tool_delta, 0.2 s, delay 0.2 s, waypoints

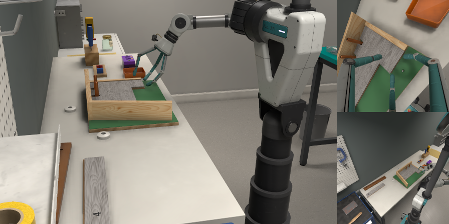R -107 566 1675, -56 82 -11, 80 57 18, 72, tips 0 -42 199, 37 20 200, -38 20 199. Base. Camera 614, 0 40 92, 100 -1 0

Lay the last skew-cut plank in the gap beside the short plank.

R417432492495524492503t500498500i501502500m500501500 B500500500
